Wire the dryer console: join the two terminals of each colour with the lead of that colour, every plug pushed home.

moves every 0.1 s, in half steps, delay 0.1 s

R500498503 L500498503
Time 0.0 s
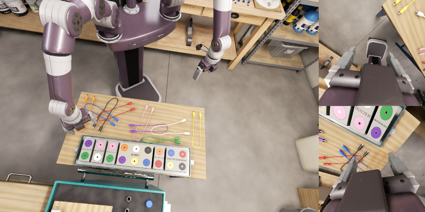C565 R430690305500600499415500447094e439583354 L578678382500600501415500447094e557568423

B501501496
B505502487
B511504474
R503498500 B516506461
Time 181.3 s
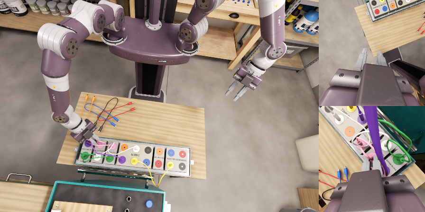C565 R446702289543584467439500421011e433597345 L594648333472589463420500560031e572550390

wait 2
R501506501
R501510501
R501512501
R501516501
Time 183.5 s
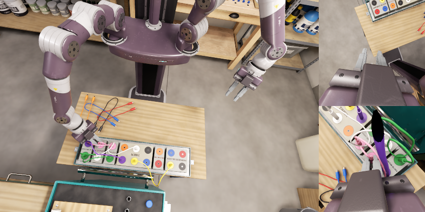C565 R446704288543584467439500421011e433599345 L594648332472589463420500560031e572550389

hold
R498498504500500500500
hold
R498498504500500500519
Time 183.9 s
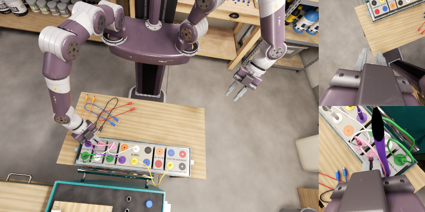C565 R446704288543584467439500421011e433599345 L594648333472589463420500560031e572550390

hold
hold
hold
R497494503
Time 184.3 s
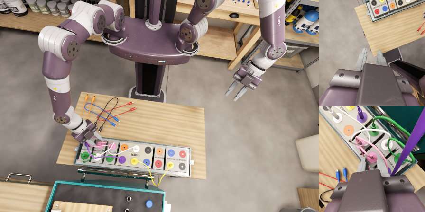C565 R446704289543584467439500421030e433599345 L594648333472589463420500560031e572550390

R487470509
R477438519
R471406527
R468390533499502501500
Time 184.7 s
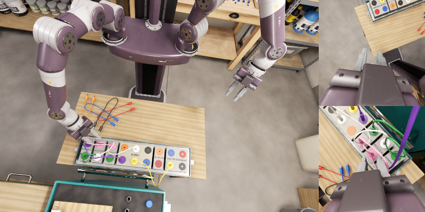C565 R443695291543584467439500421030e432593347 L594648332472589463420500560031e572550390

R471394533490512507500
R476406533483522511508
R479424533481526512500
R480440538483528514500
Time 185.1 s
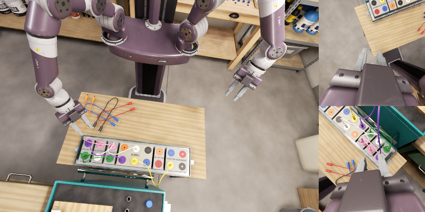C565 R437674298533582454431489429038e433573360 L594648333472589463420500560031e572550389

R477452546485528516500
R474460557491528519500
R466472575503530527500
R461486591519532532500
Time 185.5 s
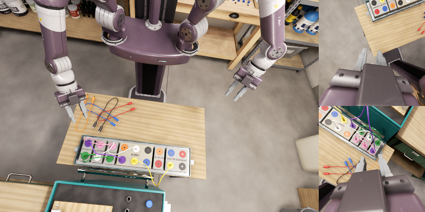C565 R431664309511581442420473447038e439561375 L594648333472589463420500560031e572550389

R463504598533532532500
R463522598543532531500
R460536589550534524500
R459546582555538517500
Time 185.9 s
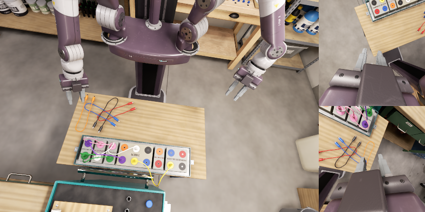C565 R424666329480592465415466459038e447555385 L594648333472589463420500560031e572550389

R462558576556544508500
R468564568554548496500
R474570557551552488500
R481574545547554480500
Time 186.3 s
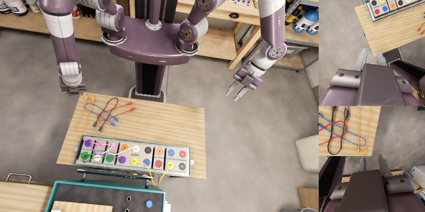C565 R416679345476596512405479478038e442560370 L594648333472589463420500560031e572550389

R487578534543550476500
R492580524538542476500
R495578518526528484500
R498570515512516492500
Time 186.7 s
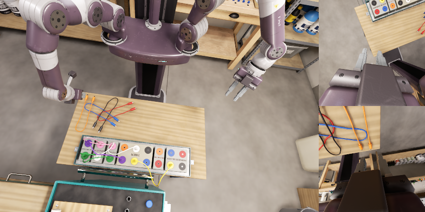C565 R414696350502589545400499508038e428581354 L594648333472589463420500560031e572550389

R501540510
R501512504
hold
R500498500500500500500
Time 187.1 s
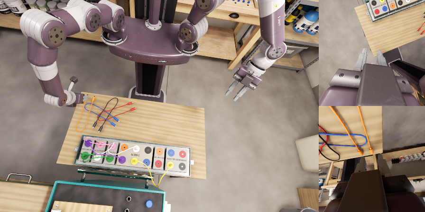C565 R414704352506588547401500513038e424591351 L594648333472589463420500560031e572550390

hold
hold
R501514513499498501488
R503528524
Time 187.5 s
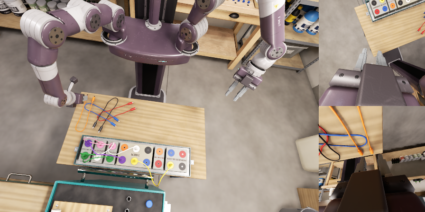C565 R414704352506588548401500513038e424591351 L594648333472589463420500560031e572550389

R505536523500496500500
R505538517500496500500
R502538511
R501536507
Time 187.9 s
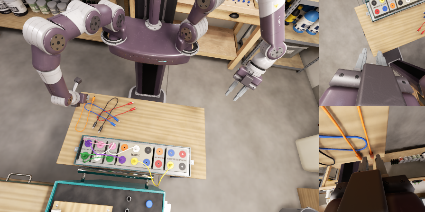C565 R415712356505588548401500510026e423596349 L594648333472589463420500560031e572550389

R501522504
R500506503499500501474
hold
hold
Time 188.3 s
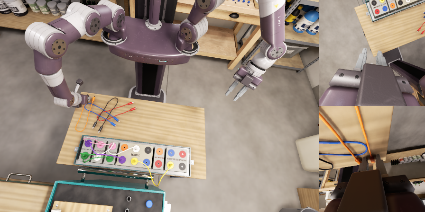C565 R415716356504588547401499510012e422600348 L594648333472589463420500560031e572550389

R497504503
hold
hold
hold
R499468501 L499498501500500500514
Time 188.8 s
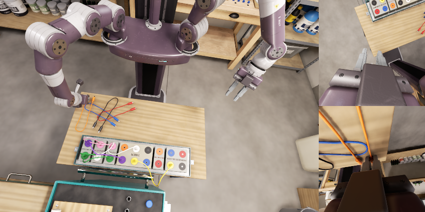C565 R415716356505588548401500510011e422600348 L594648333472589463420500560031e572550389

R503432500
R519400496500498500500
R534386493499494501500
R549384485496484504500
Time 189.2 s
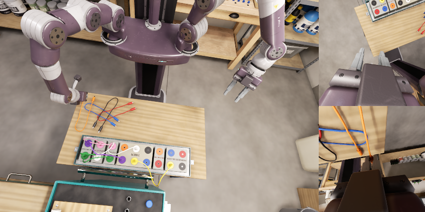C565 R416704356504588547400499509011e426588351 L594648332472589463420500560045e572550389

R556390475493470507500
R558394465488454511500
R559398461483442514500
R559398458478436515500
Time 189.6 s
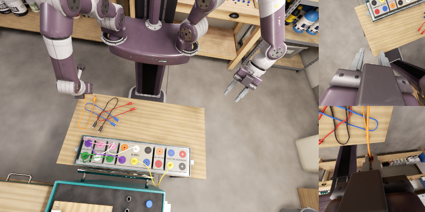C565 R428680350489591540401493488011e443568360 L594648333472589463420500560045e572550389

R557396458475434515500
R555392457471436516500
R554392455470438517500
R555390454468438519500 L497498503
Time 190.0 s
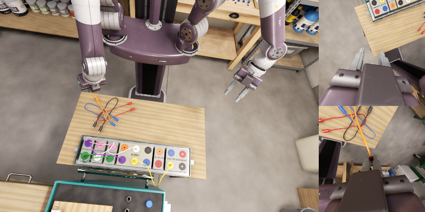C565 R440658341464593511419475447011e459552379 L594648333472589463420500560045e572550389

R557390452467438520500 L494500500
R561390451468438522500 L476516486499502501500
R567392451467438523500 L454534472498504504500
R573396449467434523500 L432550457496508507500
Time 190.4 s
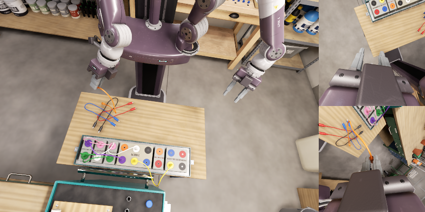C565 R453635331455584470455450426011e462545400 L592649331472588463420500560045e572551388

R575400446468432522500 L420560446492512512500
R581408446470430520500 L414564443490512512500
R587418446471426519500 L413566442488512511500
R588428448472424517500 L411566446487510509500
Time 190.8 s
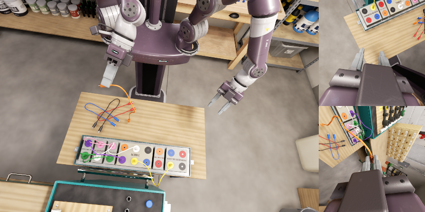C565 R469614319466566433502429430011e460544411 L576662321462585462425496566045e575557376

R591438451474426516500 L410564447487510507500
R598446453476432512500 L411564449489510502500
R601452455481442509500 L415562450491510503500
R593462465488460505500 L427554456493508501500
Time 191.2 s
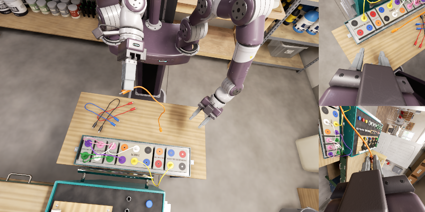C565 R489600308500549413542421456011e459544413 L557677309455580459431498572045e572568361

R576470476493478501500 L443542465
R546480490494490500500 L468522483
R514488500 L489504497
L497496503
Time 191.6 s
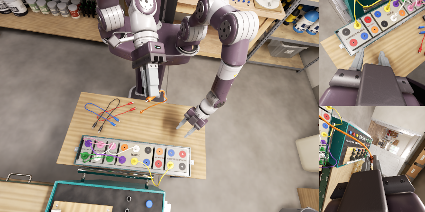C565 R505595301516544412552420470011e462544408 L545686302454579459434500575045e566577353

R498496504
hold
hold
hold
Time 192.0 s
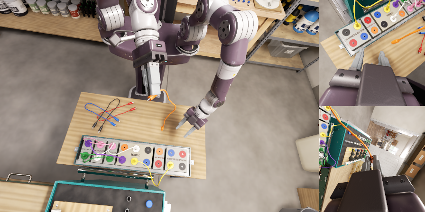C565 R505594302517543411552420471011e462544408 L545686302454578459433500575045e566577353

L499498501
hold
hold
hold
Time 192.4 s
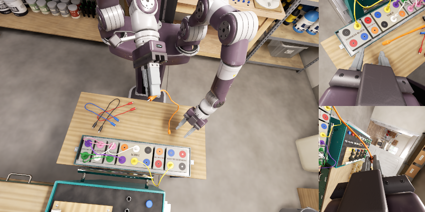C565 R505594302516543411552420471011e462544408 L545686302454578459433500575045e566577353

hold
hold
L499498501
hold
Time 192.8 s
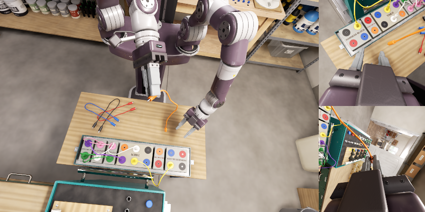C565 R505594301516543411552420470011e462544408 L545686301454578459433500575045e566577353

hold
hold
hold
hold
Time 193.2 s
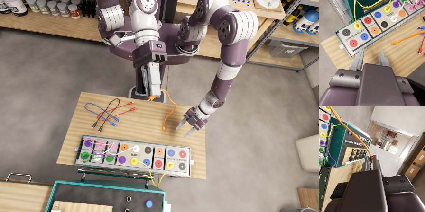C565 R505594302516543411552420471011e462544408 L545686301454578459433500575045e566577353

hold
hold
hold
hold
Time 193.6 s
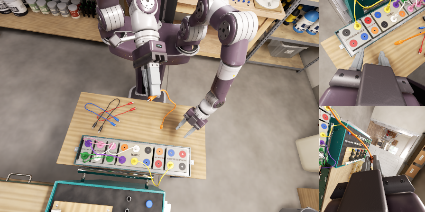C565 R505594302516543411552420470011e462544408 L545686301454578459433500575045e566577353

hold
hold
hold
hold
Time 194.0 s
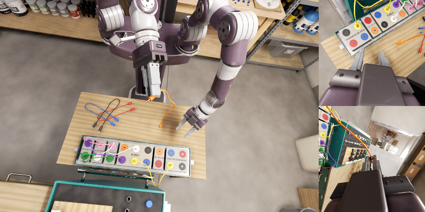C565 R505594302516543411552420470011e462544408 L545686301454578459433500575045e566577353

hold
hold
hold
hold
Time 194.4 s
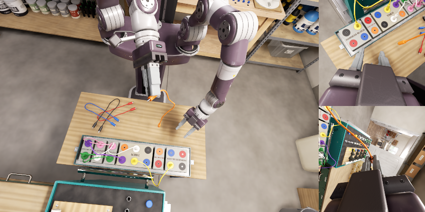C565 R505594302516543411552420470011e462544408 L545686301454578459433500575045e566577353

hold
hold
hold
hold
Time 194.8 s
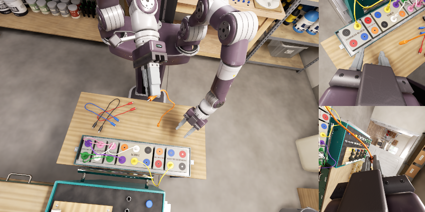C565 R505594302516543411552420470011e462544408 L545686301454578459433500575045e566577353

hold
hold
hold
hold
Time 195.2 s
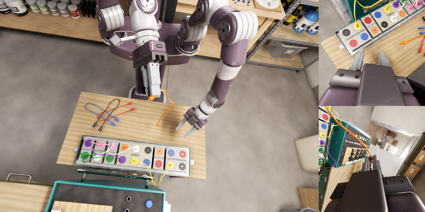C565 R505594302516543411552420470011e462544408 L545686301454578459433500575045e566577353

hold
hold
hold
hold
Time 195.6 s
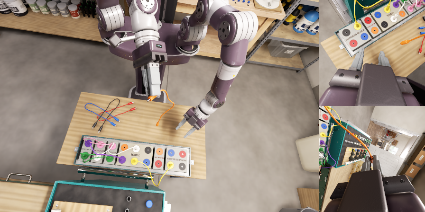C565 R505594302516543411552420470011e462544408 L545686301454578459433500575045e566577353

hold
hold
hold
hold
L478502526499504499500
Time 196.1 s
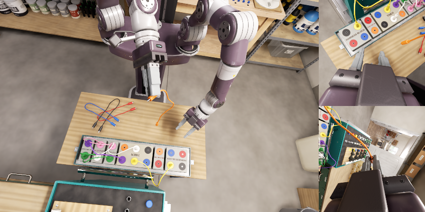C565 R505594302516543411552420470011e462544408 L545686301454578459433500575045e566577353

L452508551499508496500
L424510562497510494500
L406510563499512493500
L408508545499508496500
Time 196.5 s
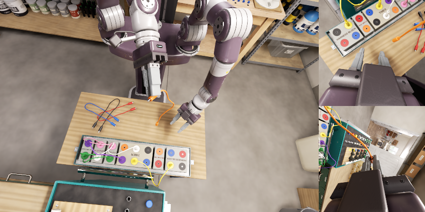C565 R506594302516543411552420470011e462544408 L536688310454579460437503578045e560576356

L423504520499504499500
L456500506
L486498502501502501500
hold
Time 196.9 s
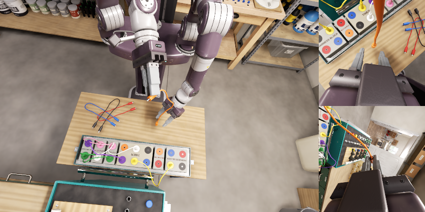C565 R505594302516543411552420470011e462544408 L520689316455580461440505580045e549576358

hold
hold
L499498501
hold
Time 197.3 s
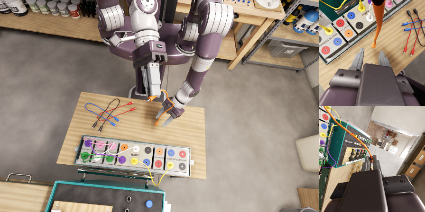C565 R505594302516543411552420470011e462544408 L521689316454580462441504580045e549576358

hold
L500498503
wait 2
L479498492
L465498483
L472498488
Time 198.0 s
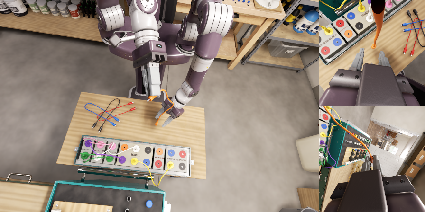C565 R505594302516543411552420470011e462544408 L519689315454580462441504580045e548576358

L489496497499500501460
L499496501499500501460
L503498503500500500470
hold
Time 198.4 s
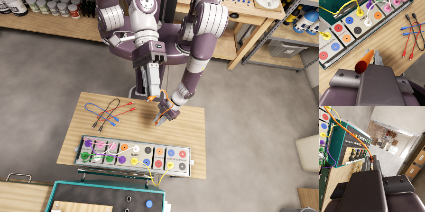C565 R505594302517543411552420470011e462544408 L515689313453580462441504580012e546577357

R497502503 L501496501
R483516508501500499500 L514482500499502499500
R467536514506502497500 L531462501495508494500
R451562524516510491500 L547436500485526484500
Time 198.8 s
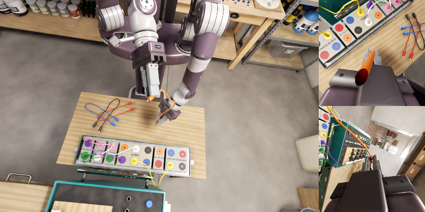C565 R504596302517544412552420470011e462544408 L517688313454580462441504581012e547576358

R441584528526518484500 L557416496473544474500
R442596526535524476500 L553408492467556468500
R451600524539526472500 L540406487463564466500
R460606521542526466500 L526398481460566469500
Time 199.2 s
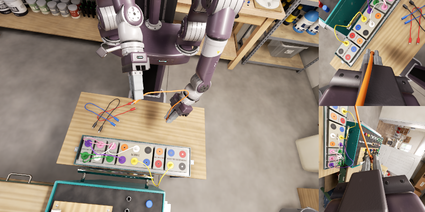C565 R493613307513557419537421451011e461544408 L528671312455580460469527591012e553563367

R467616520547528459500 L516388479457566472500
R476624525553528451500 L499376479453566479500
R486630526554524447500 L481370480447564484500
R498624527553520445500 L464372479441562489500
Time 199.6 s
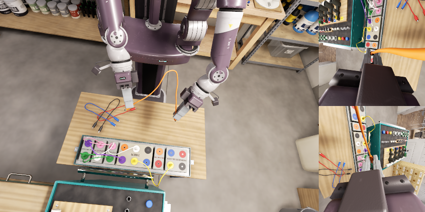C565 R486637311520577439502437422011e462546395 L531648307451576457520557579012e555553380

R508614526550518448500 L450378481439558494500
R516604523547516454500 L440386482437558494500
R525594518544514459500 L433394483437556494500
R535590514535510467500 L424396486439552494500
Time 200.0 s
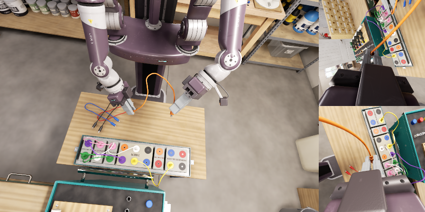C565 R487663315545582465472476407011e459557371 L522622303435559452550580532012e554550389

R542586510523508478500 L418396489445546494500
R542574510512504489500 L425410493461530496500
R537556507503500497540 L441428498480516499500
R523530504499498499540 L465456503
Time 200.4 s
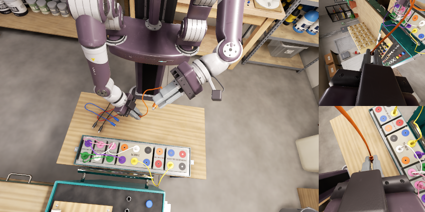C565 R495682317558578478464501407011e460572355 L506602299423545455557581484012e552549390

R508508503497500500540 L487482504497502500500
R501498501499500501500
R497496503
R481498509
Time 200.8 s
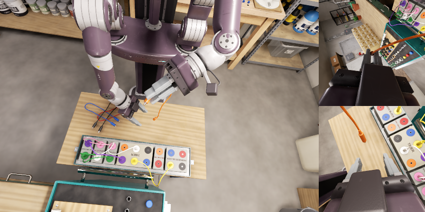C565 R498686317558578478464501407065e462576352 L501597299422544455556580480012e551549391

R465498516
R458498517
R463498516
R480498511
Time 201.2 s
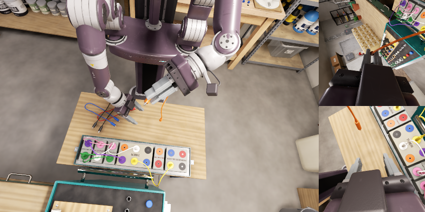C565 R492686320558578478464500407065e458575353 L501597299422544455556580480012e551549391

hold
hold
hold
R499500501
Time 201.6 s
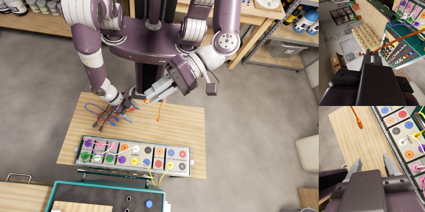C565 R490686321558578478465500407065e456575353 L501597299422544455556580480012e551549391

hold
L501500504
hold
hold
